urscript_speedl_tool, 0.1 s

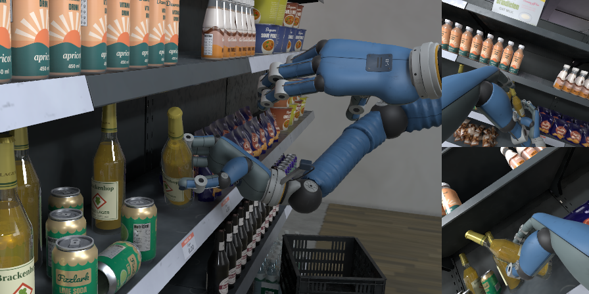R -81 295 1194, -84 8 -54, -50 -51 70, 62, tips 26 27 198, 36 115 200, 7 114 199, -22 113 194. L 179 107 1040, -31 54 78, 94 29 18, 154, tips 26 17 196, 37 -167 199, 7 -168 200, -22 -169 194. Camera 426, 1 20 98, 100 -5 0

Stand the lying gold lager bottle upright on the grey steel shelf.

speedl(in_tool([-0.015, 0.032, -0.005, -0.56, 0.27, 0.35]), a=5) # right
rq_move(177) # right
set_thumb([0.000, 0.000, 0.000]) # right
set_index([0.000, 0.000, 0.000]) # right
set_middle([0.000, 0.000, 0.000]) # right
set_ring([0.000, 0.000, 0.000]) # right
speedl(in_tool([0.000, 0.000, 0.000, 0.00, 0.00, 0.00]), a=5) # left
rq_move(0) # left
set_thumb([0.000, 0.000, 0.000]) # left
set_index([0.000, 0.000, 0.000]) # left
set_middle([0.000, 0.000, 0.000]) # left
set_ring([0.000, 0.000, 0.000]) # left
